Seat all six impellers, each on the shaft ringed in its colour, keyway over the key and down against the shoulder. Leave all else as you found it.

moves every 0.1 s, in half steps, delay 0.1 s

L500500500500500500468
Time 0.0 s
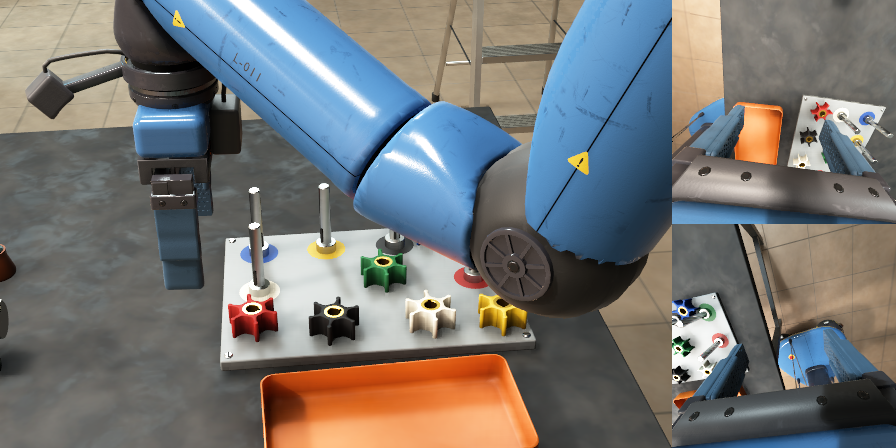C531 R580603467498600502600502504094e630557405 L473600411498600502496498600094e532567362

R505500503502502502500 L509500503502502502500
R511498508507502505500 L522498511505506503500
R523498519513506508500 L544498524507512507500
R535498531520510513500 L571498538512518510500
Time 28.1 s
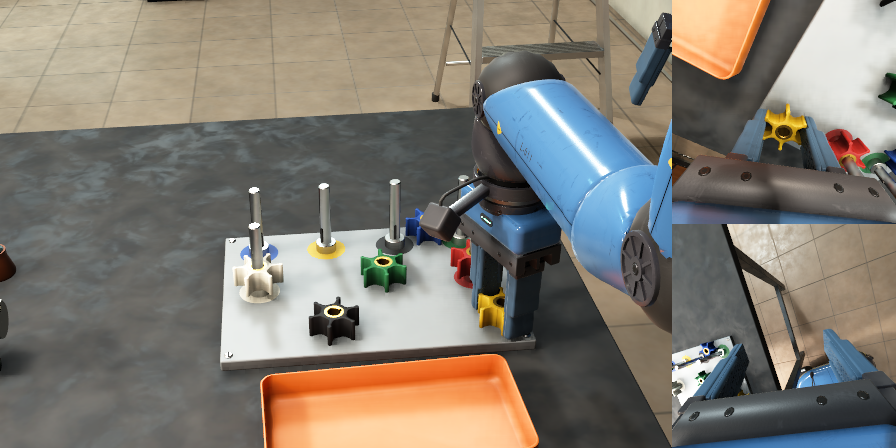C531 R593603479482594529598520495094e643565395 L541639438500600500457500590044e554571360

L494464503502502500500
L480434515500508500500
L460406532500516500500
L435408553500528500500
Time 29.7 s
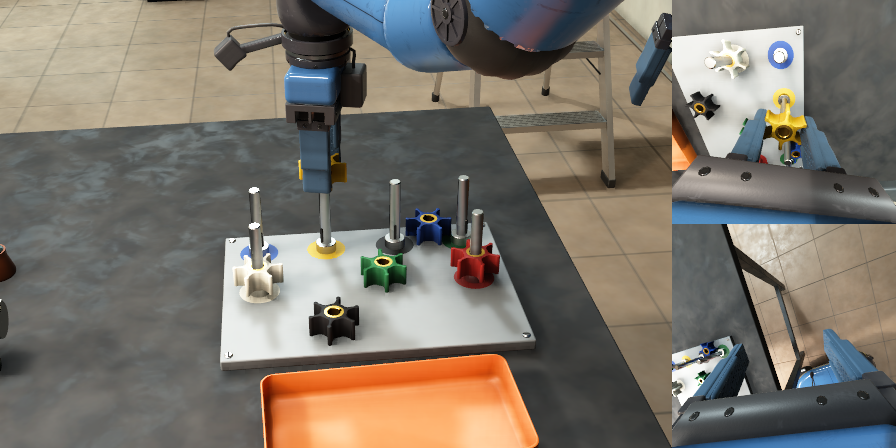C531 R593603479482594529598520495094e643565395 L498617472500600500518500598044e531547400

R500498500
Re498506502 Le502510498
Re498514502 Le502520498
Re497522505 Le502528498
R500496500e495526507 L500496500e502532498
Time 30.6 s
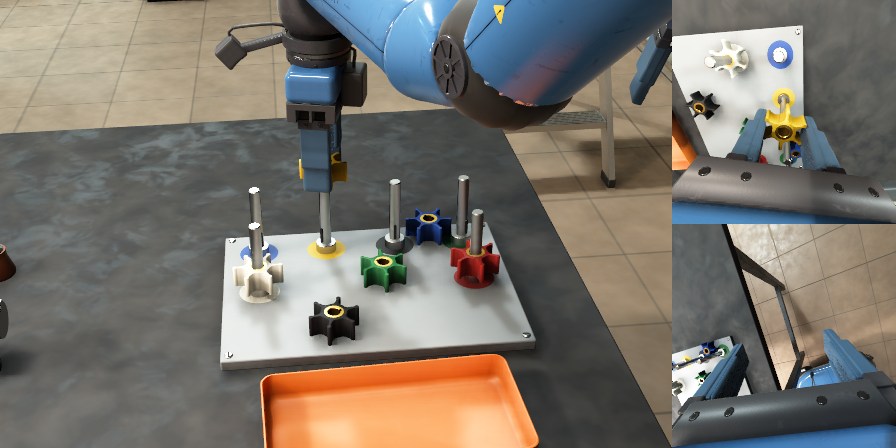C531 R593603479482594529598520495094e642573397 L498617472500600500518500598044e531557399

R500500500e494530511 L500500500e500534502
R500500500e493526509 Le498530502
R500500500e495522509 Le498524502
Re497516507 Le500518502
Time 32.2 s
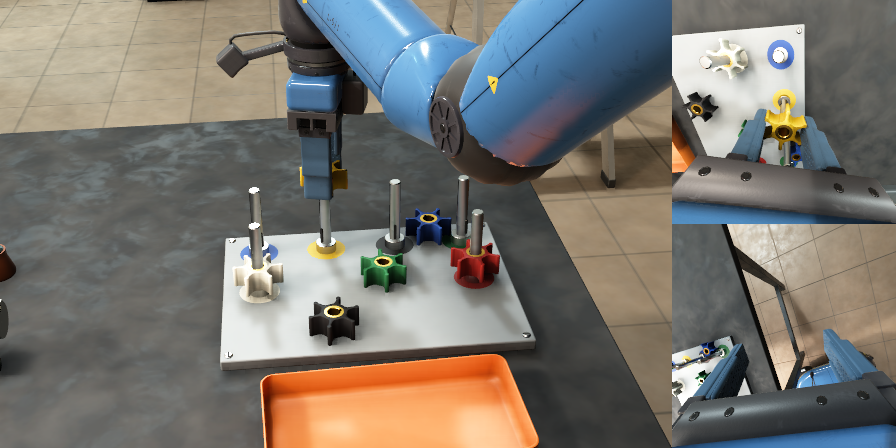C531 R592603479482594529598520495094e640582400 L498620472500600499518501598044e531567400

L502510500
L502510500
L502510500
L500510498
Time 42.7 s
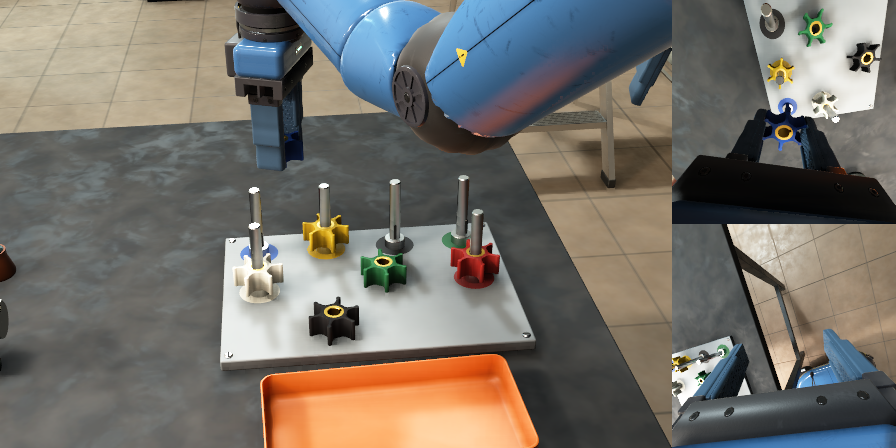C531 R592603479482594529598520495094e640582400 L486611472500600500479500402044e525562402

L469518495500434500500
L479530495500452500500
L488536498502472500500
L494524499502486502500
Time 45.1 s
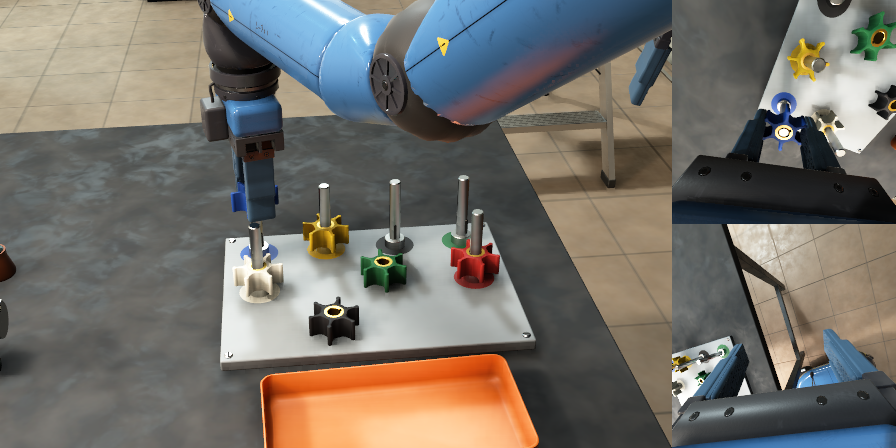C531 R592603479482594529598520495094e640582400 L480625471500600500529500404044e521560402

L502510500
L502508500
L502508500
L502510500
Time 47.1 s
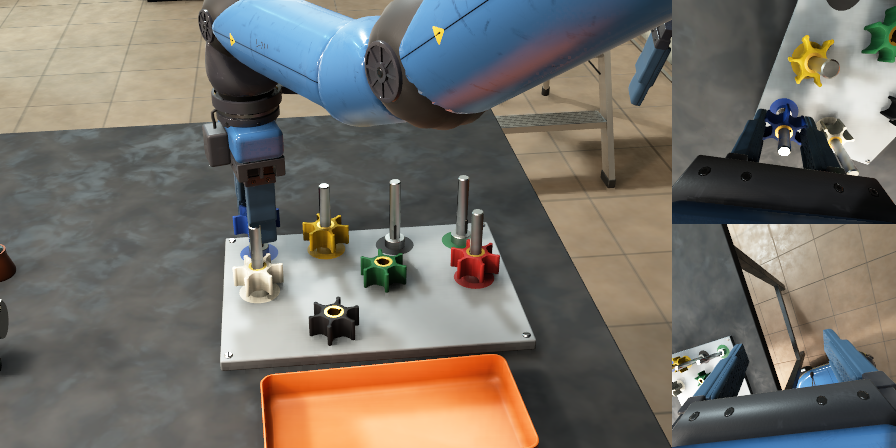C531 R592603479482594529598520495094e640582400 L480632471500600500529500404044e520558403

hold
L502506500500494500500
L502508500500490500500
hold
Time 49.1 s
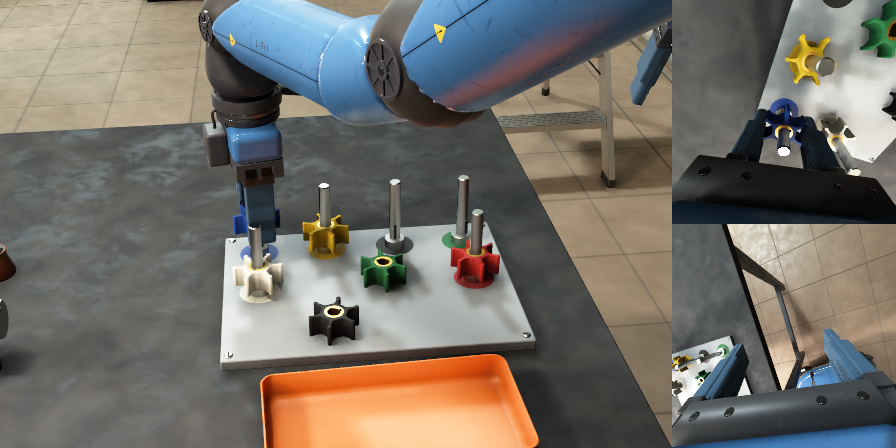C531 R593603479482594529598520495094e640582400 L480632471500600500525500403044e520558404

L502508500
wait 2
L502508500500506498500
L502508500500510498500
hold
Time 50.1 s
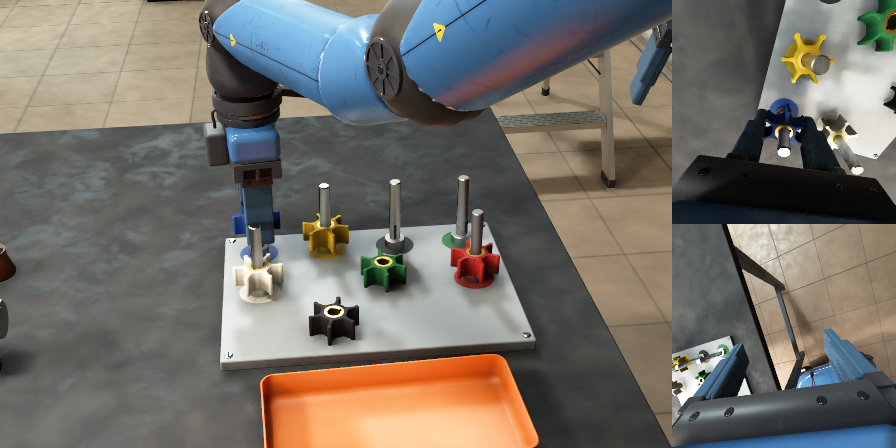C531 R593603479482594529598520495094e640582400 L480632471500600500520500402044e520558404

hold
L502500500500502498500
hold
hold
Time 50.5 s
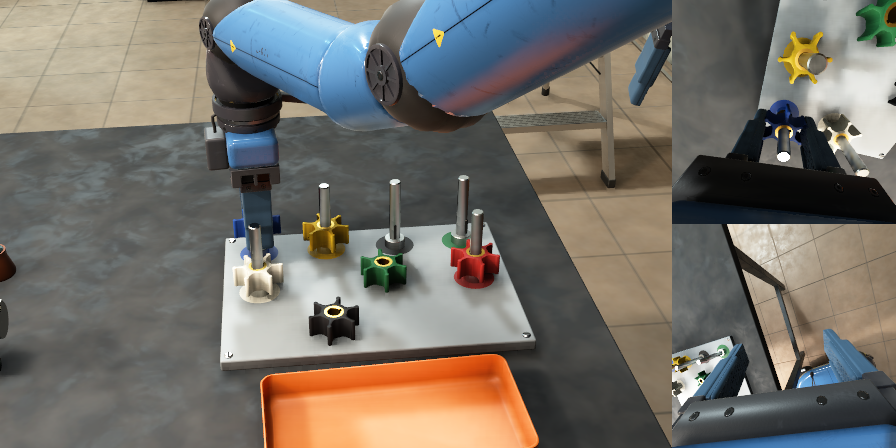C531 R592603479482594529598520495094e640582400 L480633471500600500516500401044e520558403

L502500500
L502504500
L502508500
L502510500
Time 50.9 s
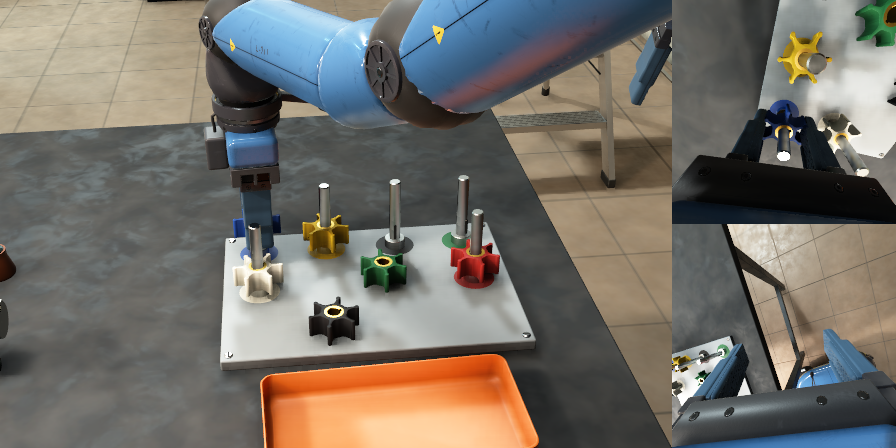C531 R592603479482594529598520495094e640582400 L480634471500600500515500401044e520558403

L502510500
L502510500
L502508500
L502508500
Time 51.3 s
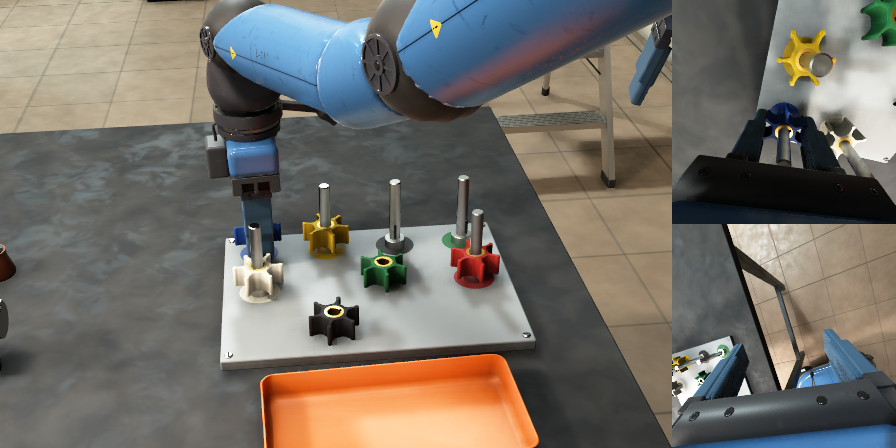C531 R592603479482594529598520495094e640582400 L480636471500600500515500401044e520557404

L502510500
L502508500
hold
hold
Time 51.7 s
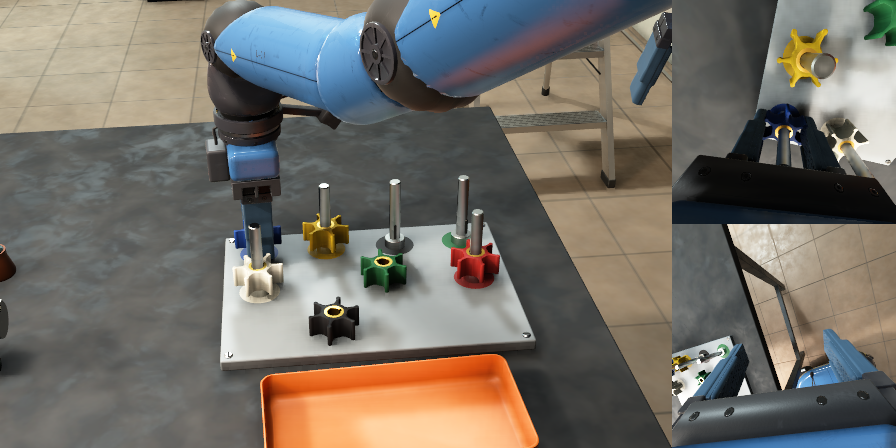C531 R593603479482594529598520495094e640582400 L480637471500600501515501401044e519555405

L498502502500500500500
hold
hold
hold
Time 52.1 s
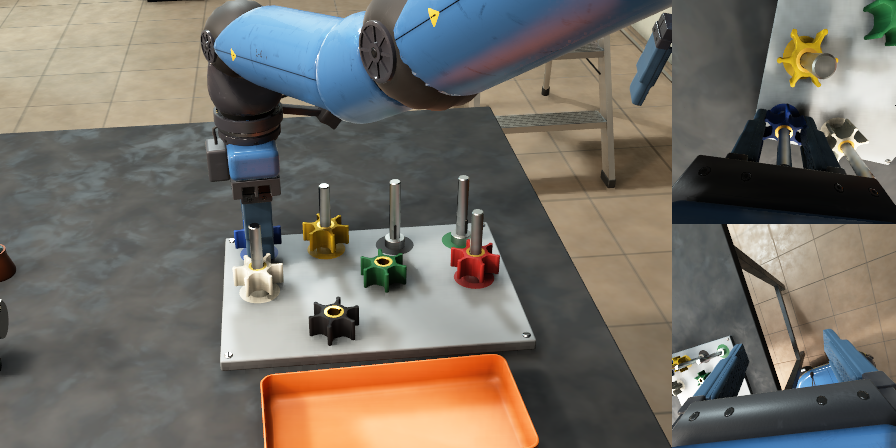C531 R593603479482594529598520495094e640582400 L480637471500600500515500401044e519555405

L500500500500500500500
hold
hold
hold
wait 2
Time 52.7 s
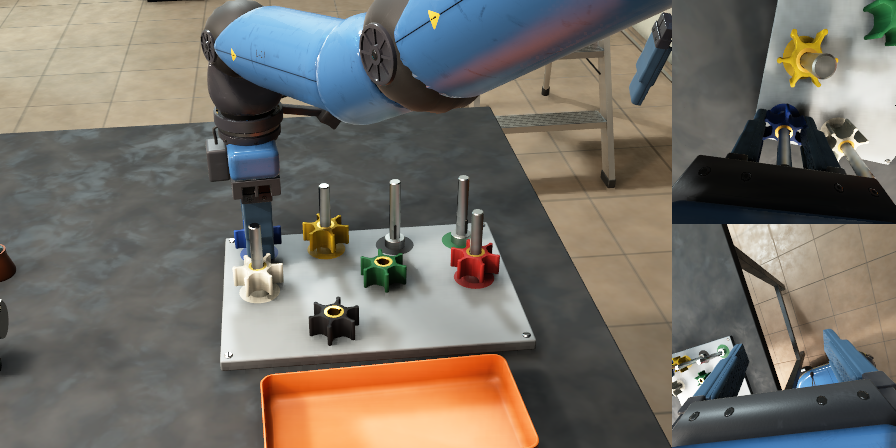C531 R592603479482594529598520495094e640582400 L480637471500600500515500401044e519556405

hold
hold
hold
L500500500500500500518
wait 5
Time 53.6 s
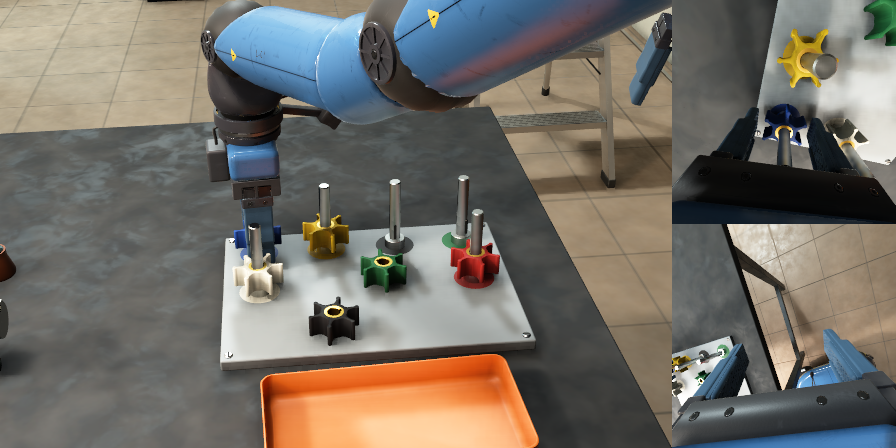C531 R592603479482594529598520495094e640582400 L480637471500600500515500401062e519555405

L502488498
L502468498
L502440498
L503410495
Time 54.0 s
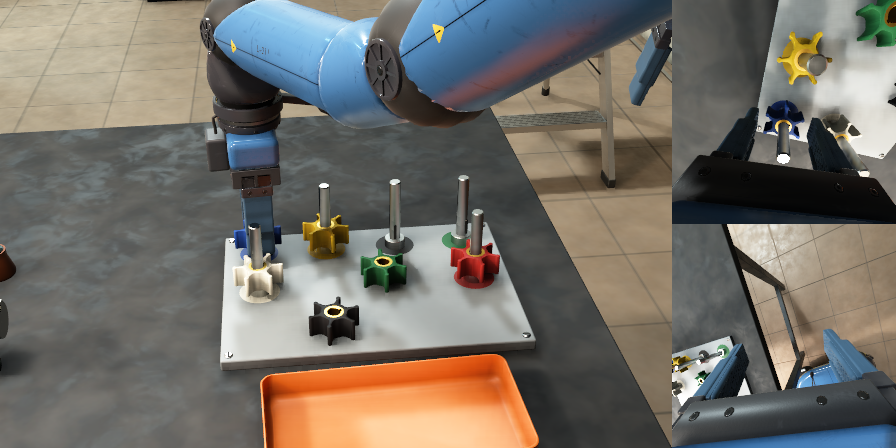C531 R592603479482594529598520495094e640582400 L480632471500600500515500401062e520558404

L513404478500498500500
L527416453500492500500
L545448424500488498500
L558488402500486498500
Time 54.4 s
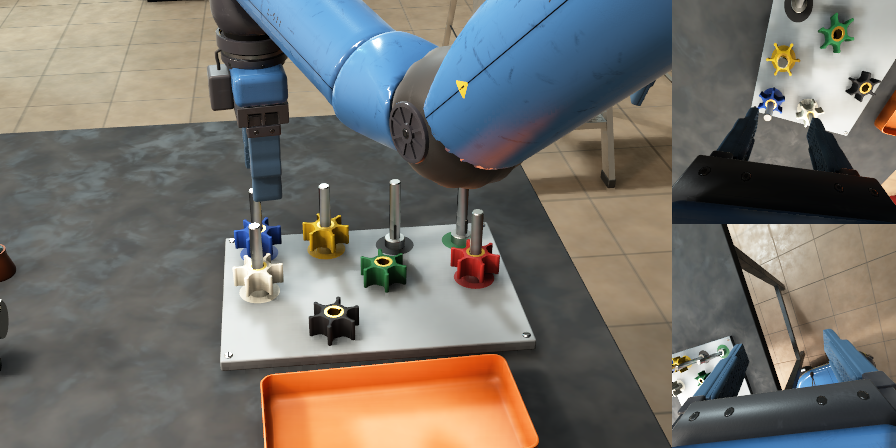C531 R592603479482594529598520495094e640582400 L484613464499600501519501402062e524566397

L562534393498484498500
L563576395498484498500
L552590415498488498500
L534576442498492500500
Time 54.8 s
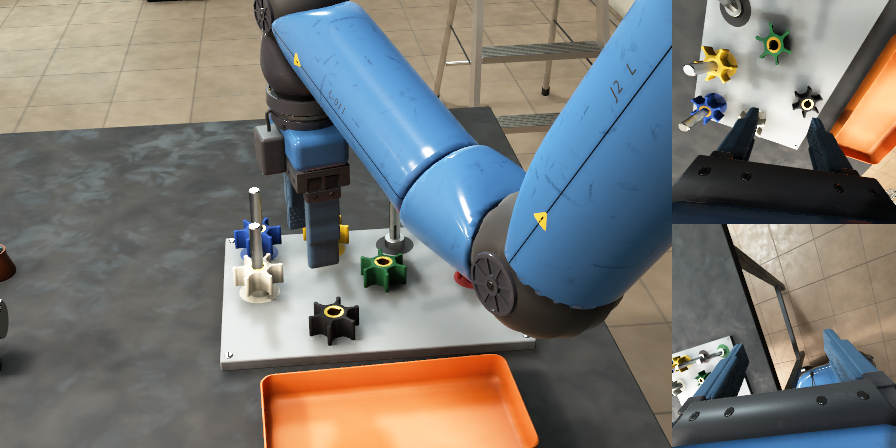C531 R593603479482594529598520495094e640582400 L497623441500600501530501405062e536582377

L517550469
L508522489500498498500
L502504498
hold
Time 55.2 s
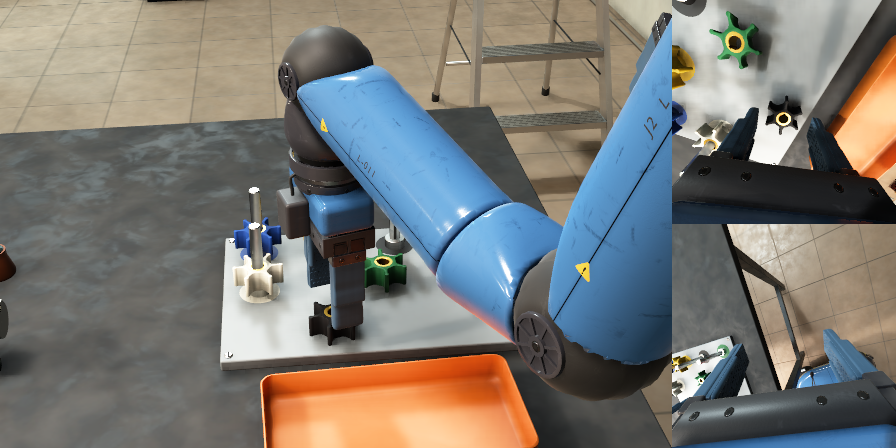C531 R592603479482594529598520495094e640582400 L500632435501600500533500406062e541587368

hold
L500508500
L500518500498500502500
L500528500
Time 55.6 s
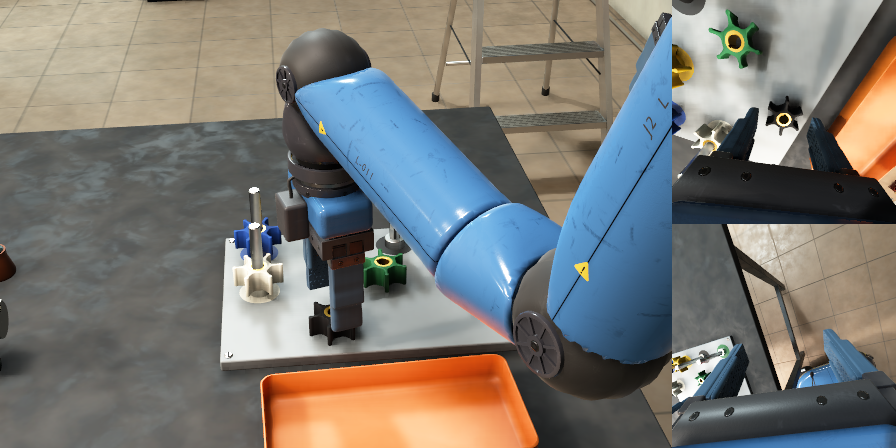C531 R593603479482594529598520495094e640582400 L500633435501600500533500406062e541587368

L500532500
L500526498
L500516498
hold
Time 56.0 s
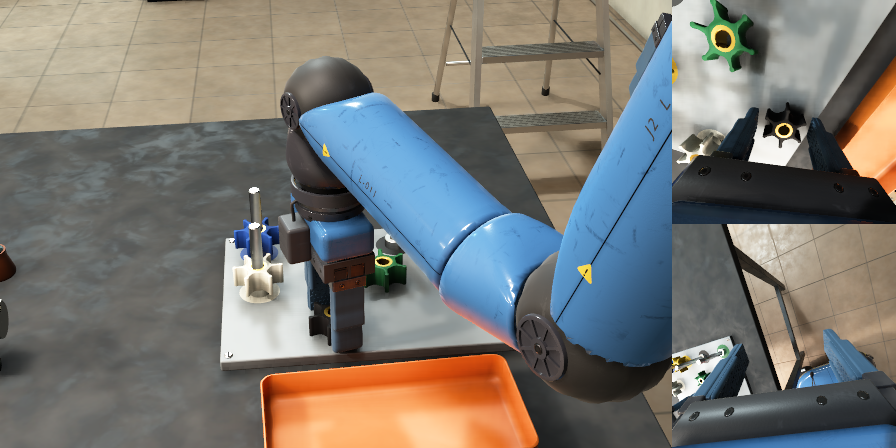C531 R592603479482594529598520495094e640582400 L500639435500600499533500406062e542587368

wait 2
L500500500500500500460
L500500500500500500460
L500500500500500500460
hold
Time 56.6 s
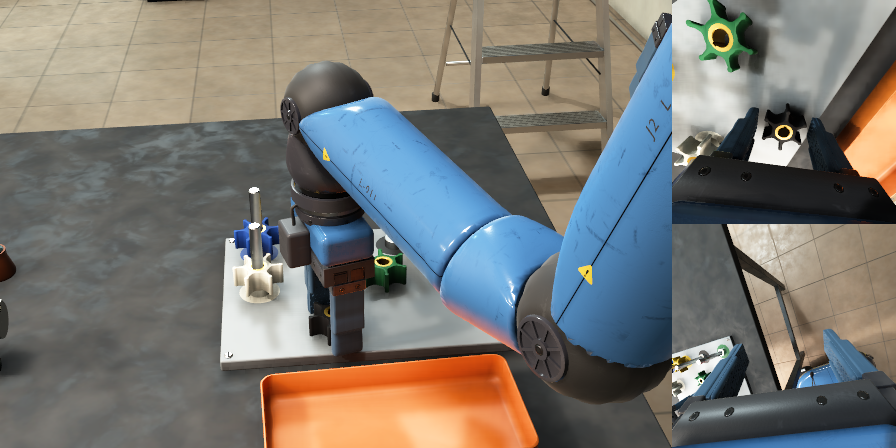C531 R592603479482594529598520495094e640582400 L500640435500600500533500406062e542587368

L500498500500500500460
L500498500500500500460
L500498500500500500490
L502500500500500500490
L503488504502506500490
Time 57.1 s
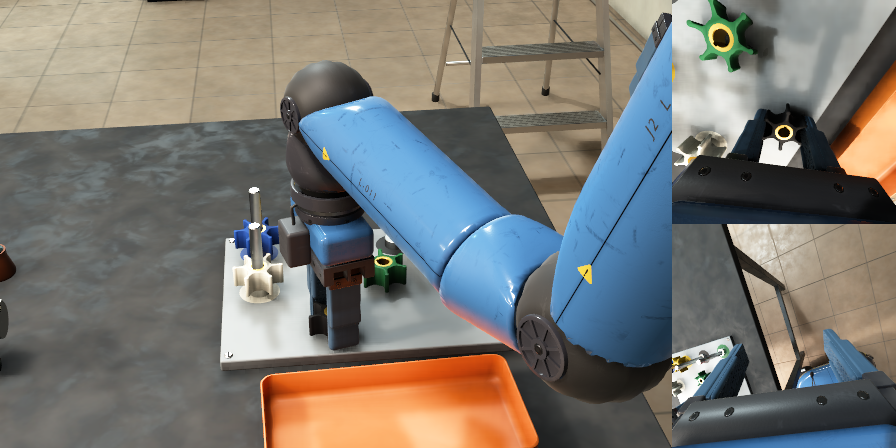C531 R592603479482594529598520495094e640582400 L500639436500600499533500406044e542587368

L504466510504514501500
L509436521507530503500
L516410536509550507500
L519406548511566508500
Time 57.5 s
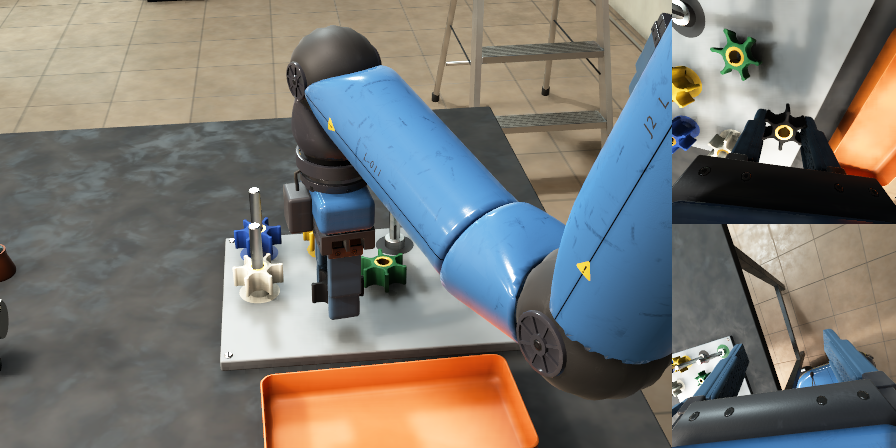C531 R592603479482594529598520495094e640582400 L502629439498600504516504401044e542587368

L522426553510574511500
L525456555506578511500
L523480557502580512500
L523496555500580510500
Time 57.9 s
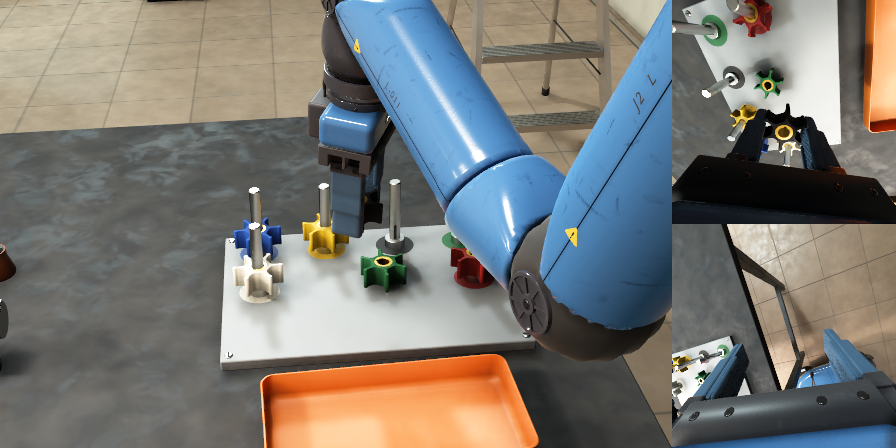C531 R593603479482594529598520495094e640582400 L507616451495599512459509409044e542585374

L525500555495580509500
L525498555491580507500
L525498555488580504500
L524500551486576500500
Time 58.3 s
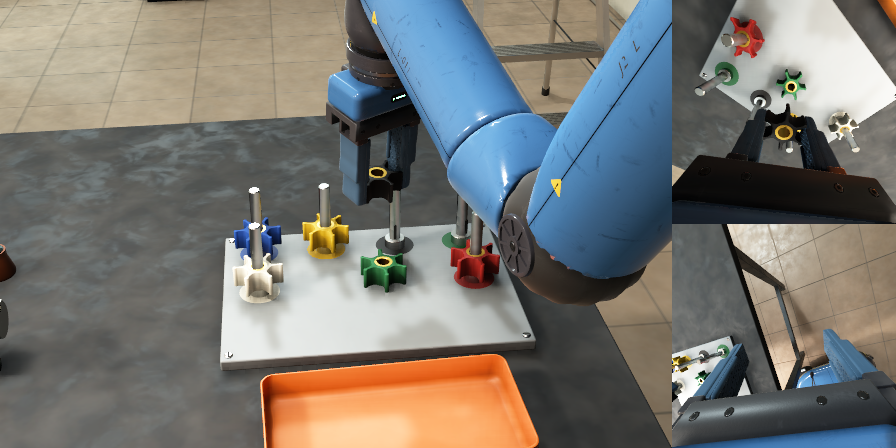C531 R592603479482594529598520495094e640582400 L512616463496599510414501449044e541581384

L521500547486570498500
L518504538488558498500
L512512524494538499500
L506512511498520498500
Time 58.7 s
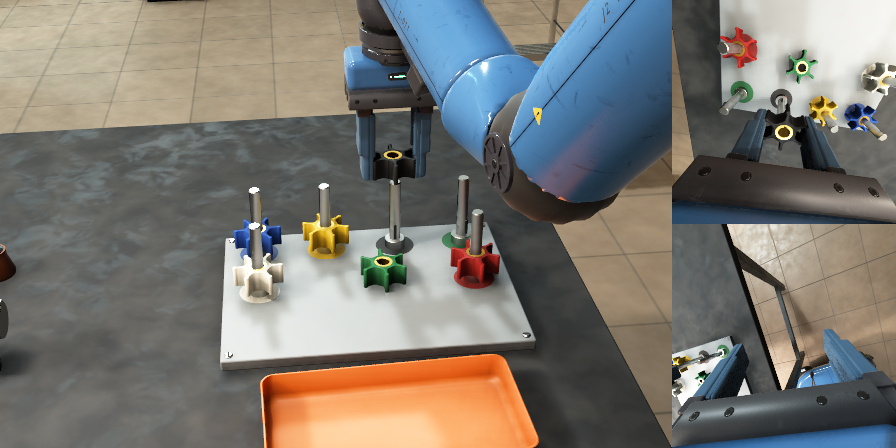C531 R592603479482594529598520495094e640582400 L517617473499600501400499495044e540573396

hold
L500498500500502500500
hold
hold
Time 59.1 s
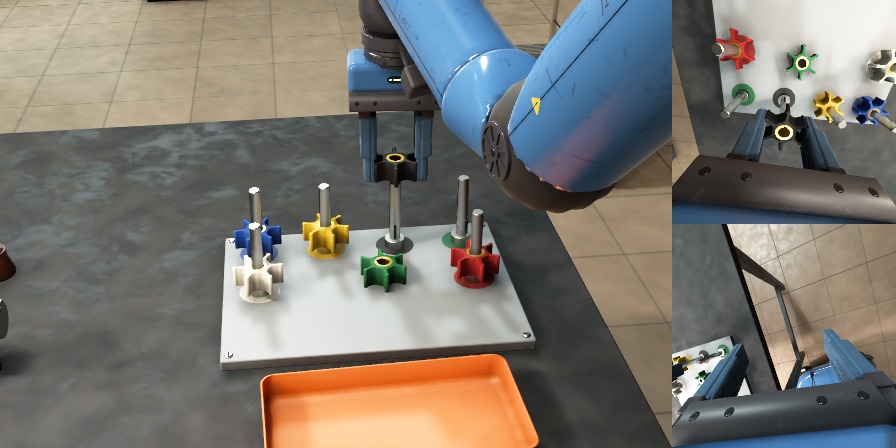C531 R592603479482594529598520495094e640582400 L517618473500600500400500502044e540571398

L500500500
L500502498
L500506498
L500508498
L500510500
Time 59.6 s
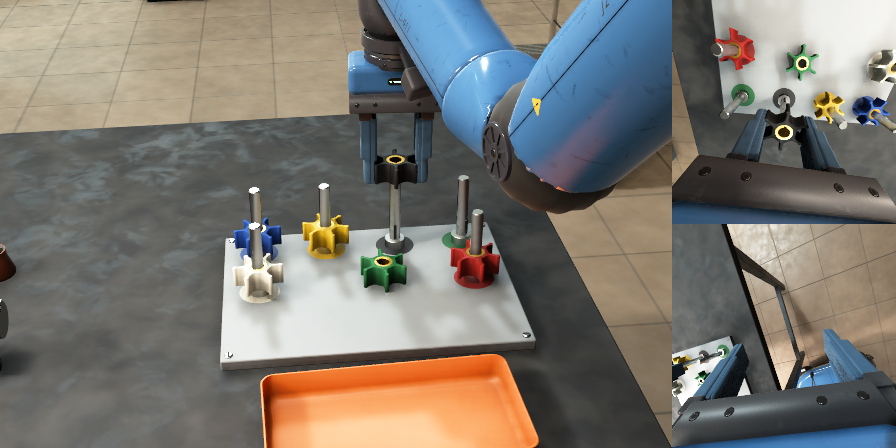C531 R593603479482594529598520495094e640582400 L517619473500600500400500501044e540572398

L500510500
L502510500
L502510498
L500510498
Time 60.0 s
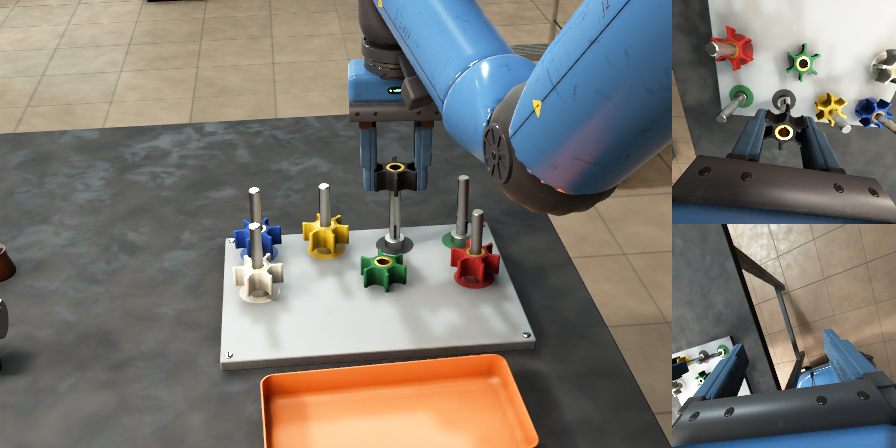C531 R593603479482594529598520495094e640582400 L517621473500600500400500501044e540572397

L500510498
L502510498
L502510498
L502510498
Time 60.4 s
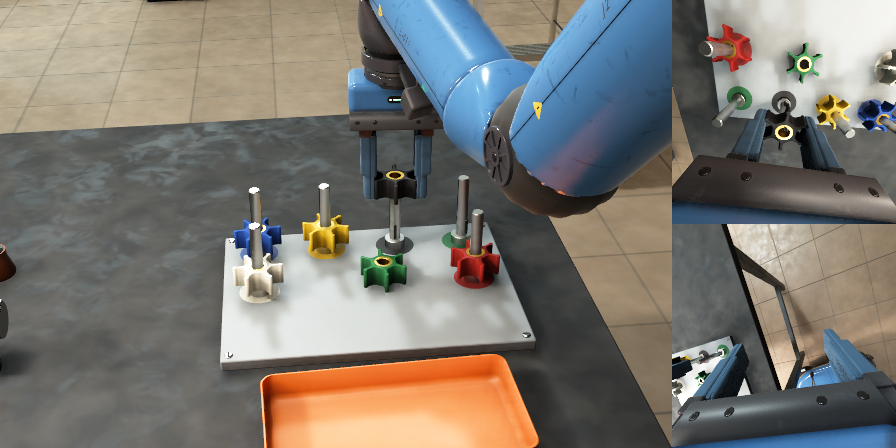C531 R593603479482594529598520495094e640582400 L517624473500600500400500501044e540572397

L502510498
L500510498
L500510498
L502510498
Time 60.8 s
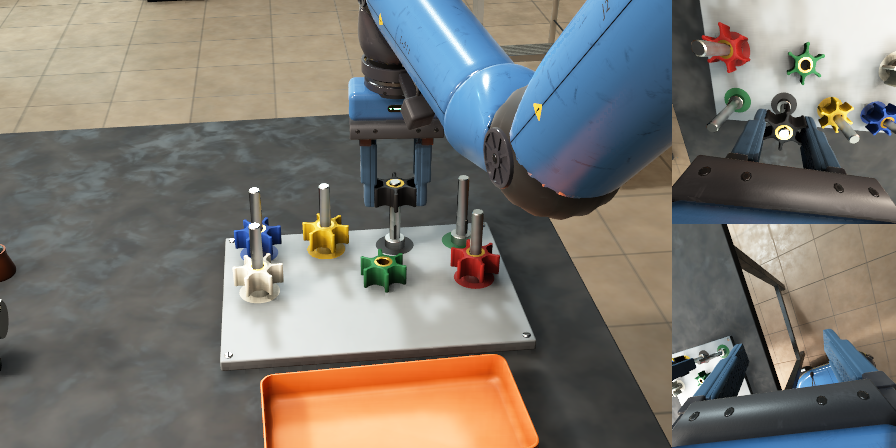C531 R592603479482594529598520495094e640582400 L517626473500600500400500501044e540572397

L502510498
L502510498
L502510498
L502510498
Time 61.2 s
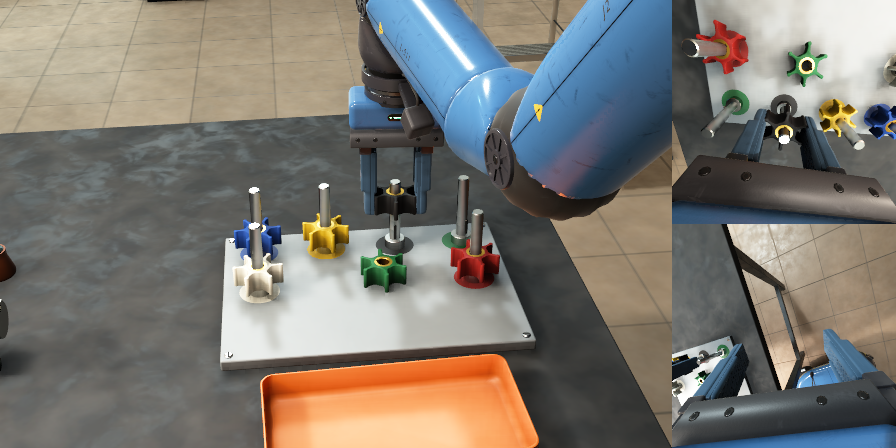C531 R592603479482594529598520495094e640582400 L517628473500600500400500501044e540572397

L500510498
L500510498
L502508498
L502508498
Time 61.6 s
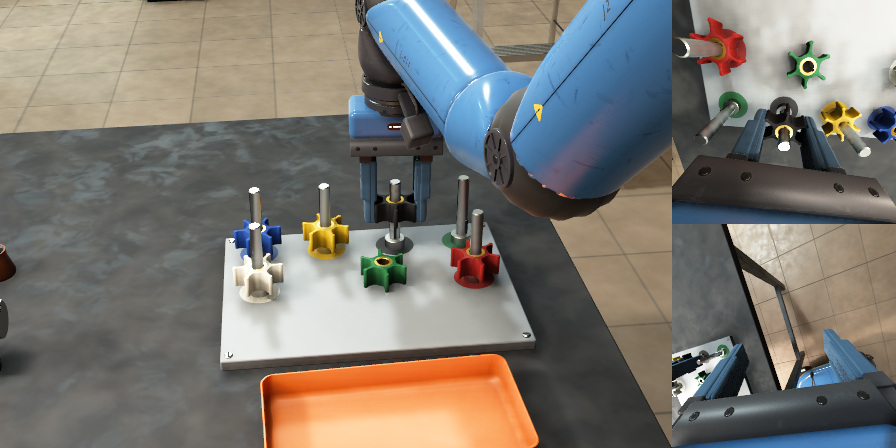C531 R593603479482594529598520495094e640582400 L517631473500600500400500501044e540572397

L502510498
L502510498
L502510498
L500510498
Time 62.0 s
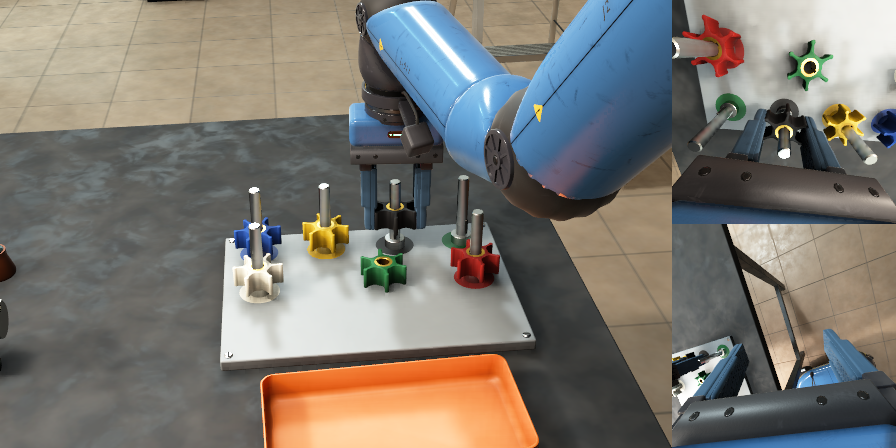C531 R592603479482594529598520495094e640582400 L517633473500600500400500501044e540572397

L500510498
L502510498
L502510498
L502510498
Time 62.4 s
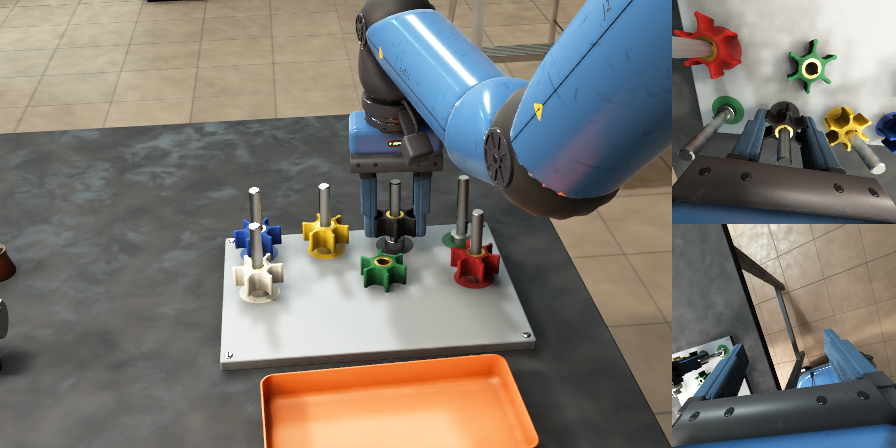C531 R593603479482594529598520495094e640582400 L517636473500600500400500501044e540572397

L502510498
L502506498
L500504498
hold
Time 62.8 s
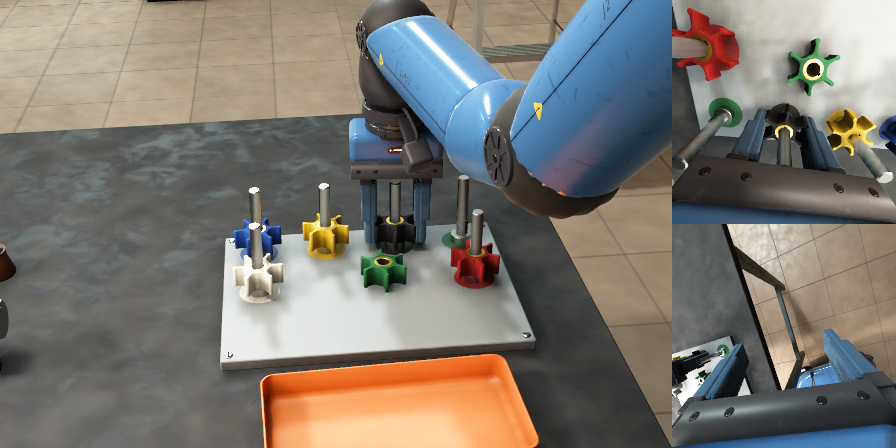C531 R592603479482594529598520495094e640582400 L517637473500600500400500501044e540572397

hold
L500500500500500500500
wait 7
L500500500500500500518
hold
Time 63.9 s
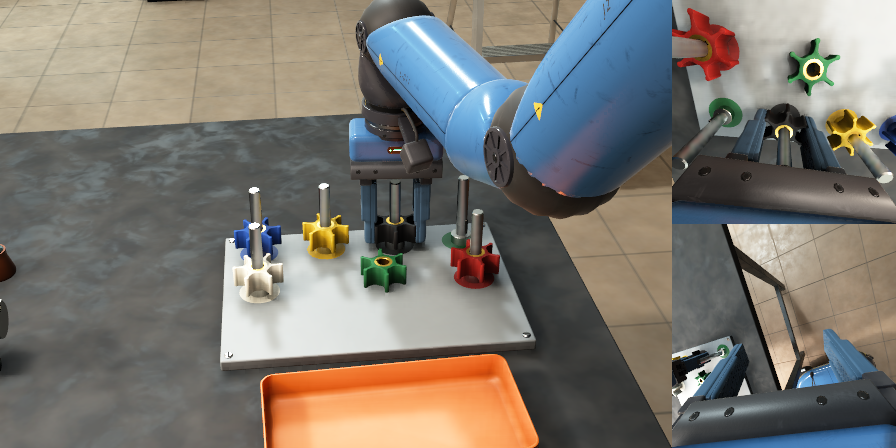C531 R593603479482594529598520495094e640582400 L517637473500600500400500501044e540572397

hold
hold
L500494500
L500476498
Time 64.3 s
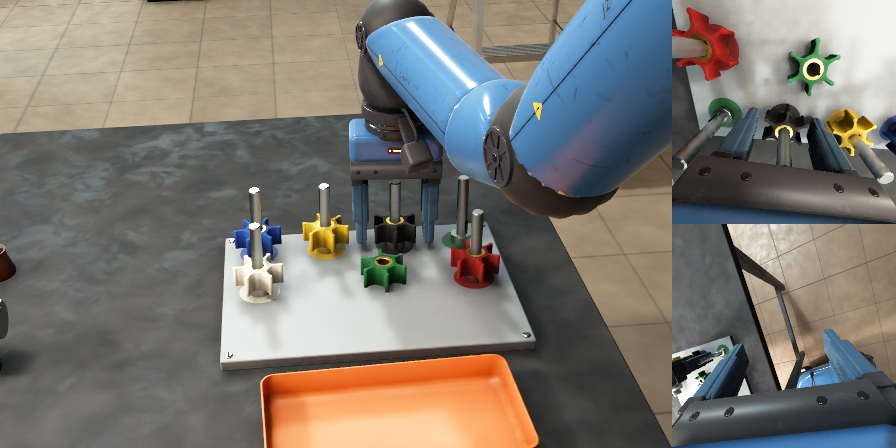C531 R592603479482594529598520495094e640582400 L517637473500600500400500501062e540572397

L501460494498500500500
L498452484498496500500
L493456469500492500500
L487476443500488500500
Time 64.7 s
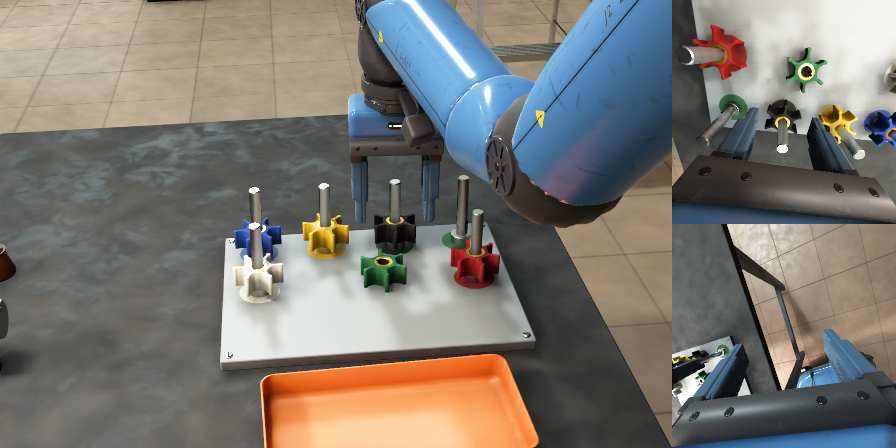C531 R593603479482594529598520495094e640582400 L517629471500600500400500499062e540573396

L485502427500486500500
L484522438500488500500
L490530459500492498500
L495520483
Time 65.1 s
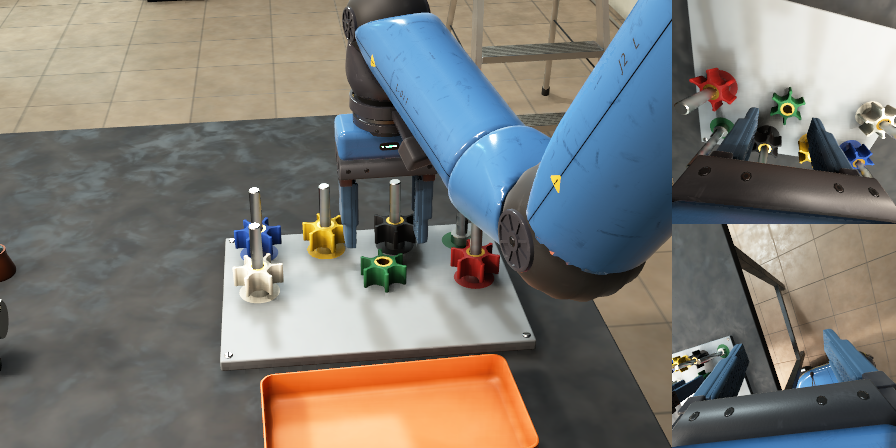C531 R592603479482594529598520495094e640582400 L513630458500600501400500490062e541580384

L499506496
hold
hold
L502508500
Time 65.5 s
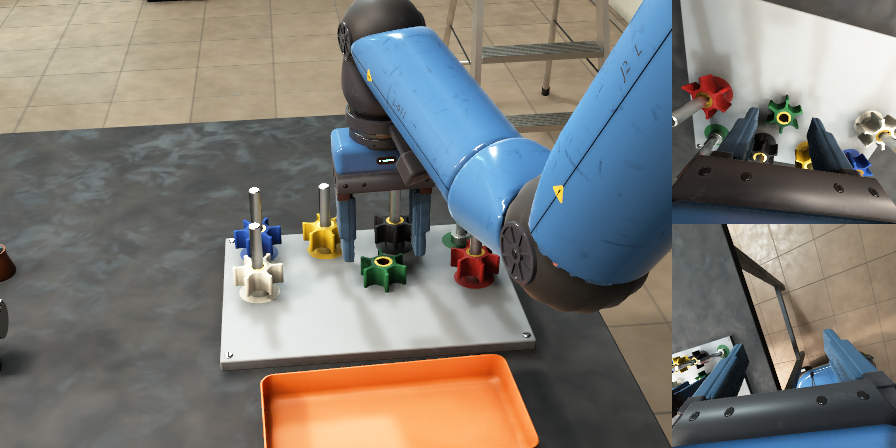C531 R593603479482594529598520495094e640582400 L513631457500600500401500490062e541581382

L502520500
L500528500
L500530500
L500526500
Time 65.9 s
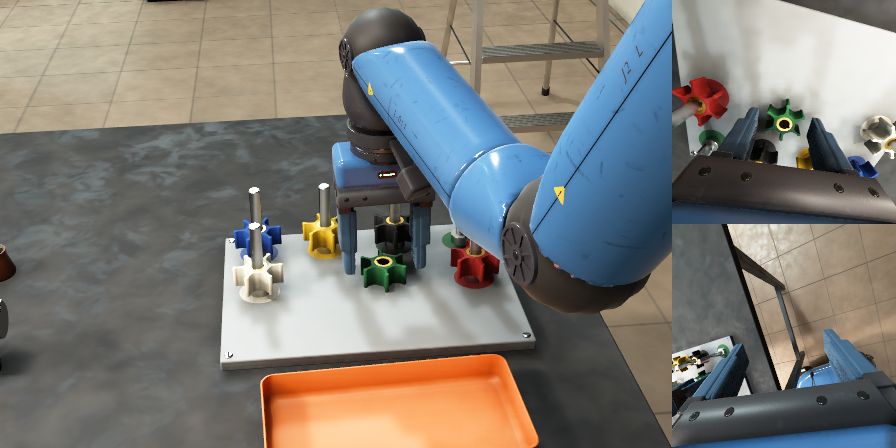C531 R592603479482594529598520495094e640582400 L513636457500600500401500490062e542582382

L500516498500500502500
L500506498
L500502500500500500500
L500500500
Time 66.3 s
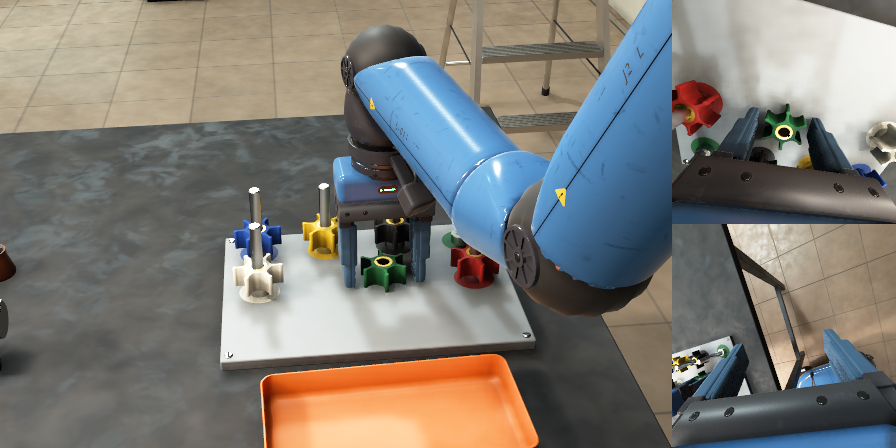C531 R592603479482594529598520495094e640582400 L513639457500600500401500490062e542582382

hold
L500500500500500500460
L500500500500500500460
L500498500500500500460
L500498500500500500460
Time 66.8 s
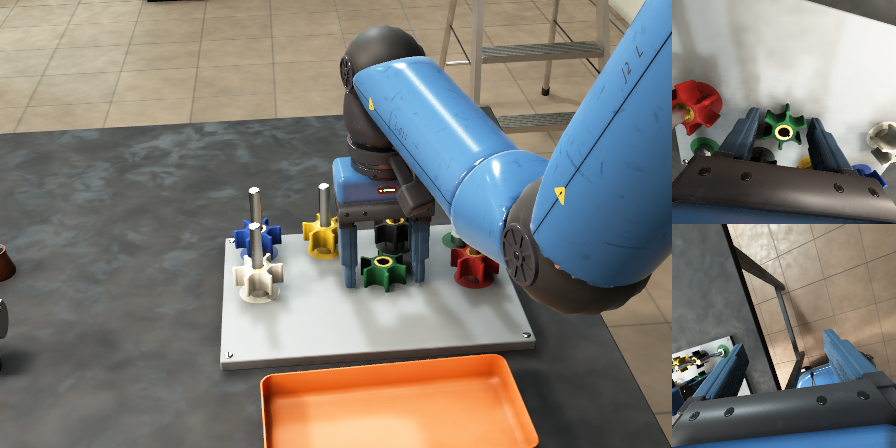C531 R592603479482594529598520495094e640582400 L513639457500600500401500490053e542582382

L500498500500500500460
L500500500500500500490
L502496500500498500490
L504478501500490500490
L507454503500480500500
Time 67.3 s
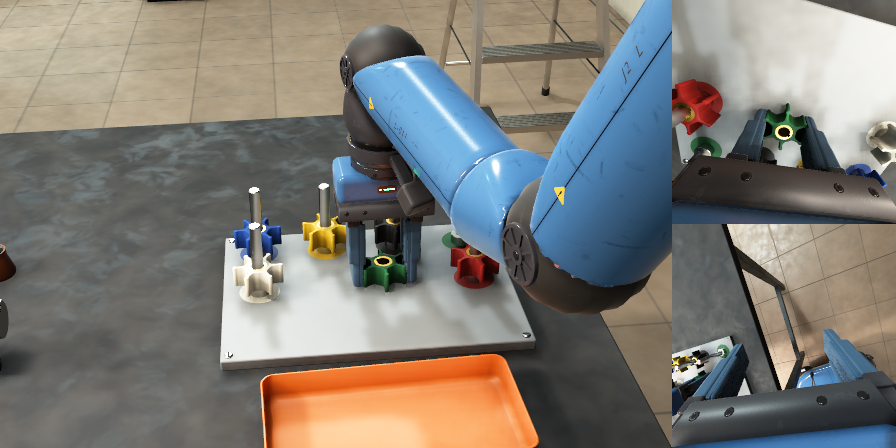C531 R592603479482594529598520495094e640582400 L513639457500600500401500489044e542582382

L511424508500462500500
L516406512500444500500
L519414515500432500500
L521436519498424498500
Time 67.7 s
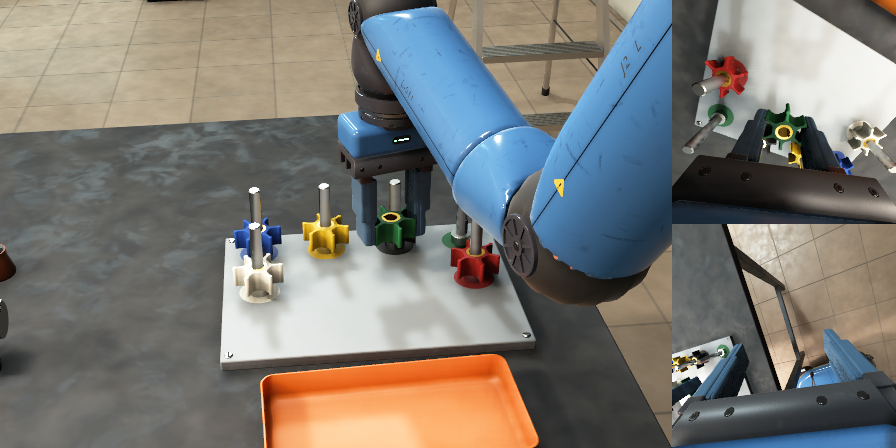C531 R592603479482594529598520495094e640582400 L516624459500600500408500462044e542581384

L523464519498422498500
L521488519500422500500
L521498517500420500500
L523498517500420500500
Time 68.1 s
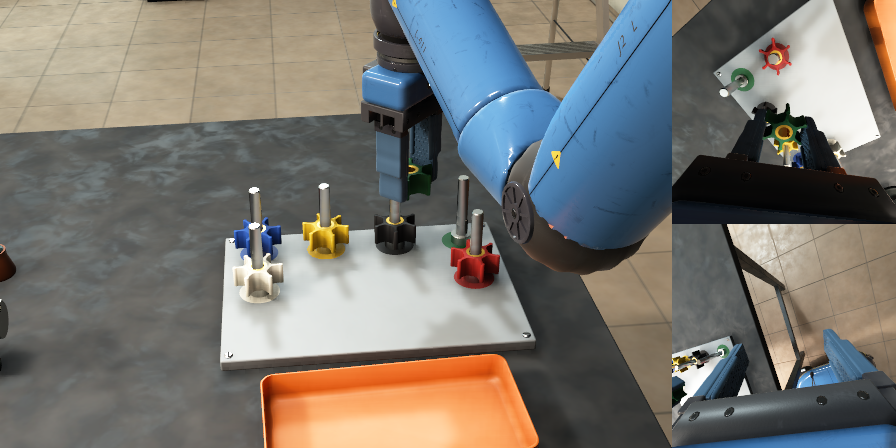C531 R592603479482594529598520495094e640582400 L520615463500600500444500417044e543578389

L523498517502422500500
L523500517502422500500
L521500517500422500500
L521500519500422500500
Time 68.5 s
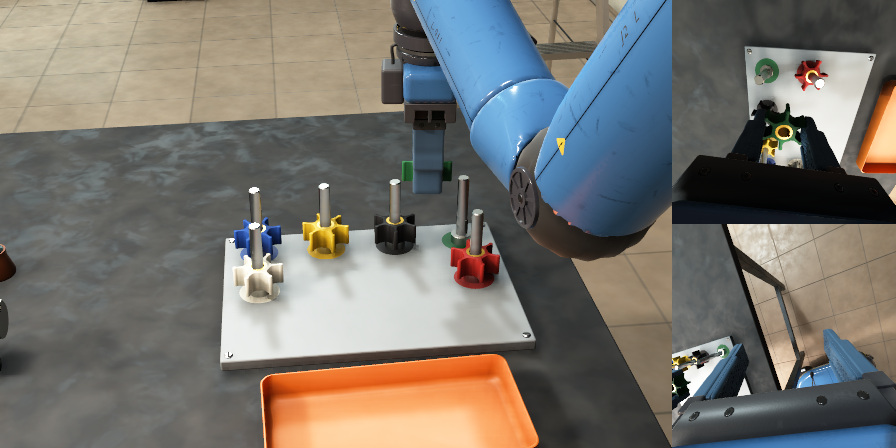C531 R593603479482594529598520495094e640582400 L525615466500600500502500400044e544577391

L523498519500422500500
L523498517500420500500
L523498517502420500500
L523500517502422500500
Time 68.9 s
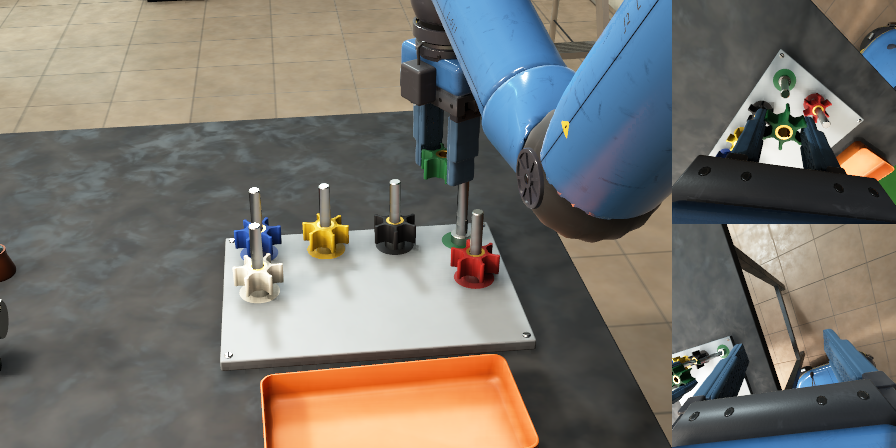C531 R592603479482594529598520495094e640582400 L530615470500600500558500419044e546575394

L519500517500428500500
L516502514500436500500
L513508508500454500500
L509514505500472500500
